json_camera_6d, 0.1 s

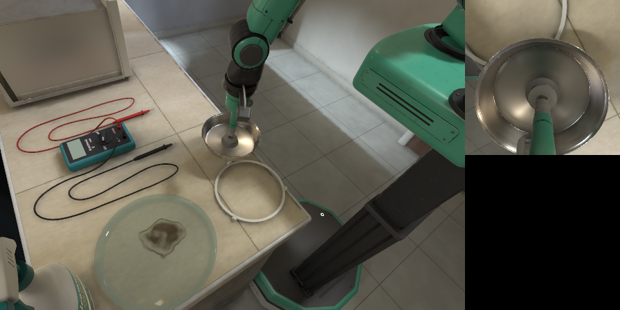R -7 -33 694, -13 61 78, -98 1 -17, 0. Camera 582, 12 -61 -78
{"arm": {"position": [-0.007, -0.033, 0.694], "rotation": [0.115, 0.795, -0.596, -0.985, 0.012, -0.174], "gripper": 0.000}}

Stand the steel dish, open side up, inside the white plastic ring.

{"arm": {"position": [0.017, 0.006, 0.667], "rotation": [0.116, 0.792, -0.600, -0.985, 0.013, -0.173], "gripper": 0.000}}
